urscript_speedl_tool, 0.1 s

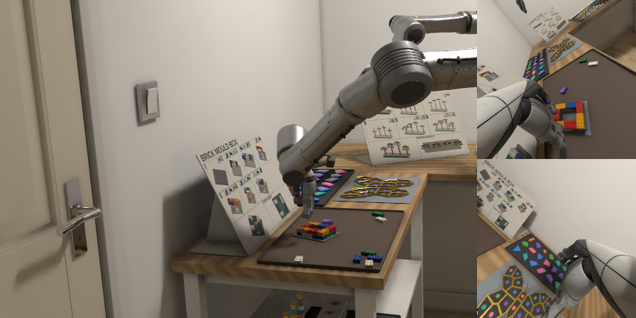R 427 231 2014, 0 100 0, -97 0 23, 104, tips 9 -10 133, 25 112 135, 7 113 135, -11 113 131. L 150 464 1548, 0 100 0, -21 0 -98, 10, tips 17 -32 122, 18 -70 124, 7 -47 80, -11 -44 72. Camera 528, -1 19 98, 100 6 0

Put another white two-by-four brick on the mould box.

speedl(in_tool([0.000, 0.000, 0.000, 0.00, 0.00, 0.00]), a=5) # right
rq_move(0) # right
set_thumb([0.000, 0.000, 0.000]) # right
set_index([0.000, 0.000, 0.000]) # right
set_middle([0.000, 0.000, 0.000]) # right
set_ring([0.000, 0.000, 0.000]) # right
speedl(in_tool([-0.027, 0.137, -0.013, -0.02, 0.03, -1.11]), a=5) # left
rq_move(229) # left
set_thumb([0.000, 0.000, 0.000]) # left
set_index([0.000, 0.000, 0.000]) # left
set_middle([0.000, 0.000, 0.000]) # left
set_ring([0.000, 0.000, 0.000]) # left
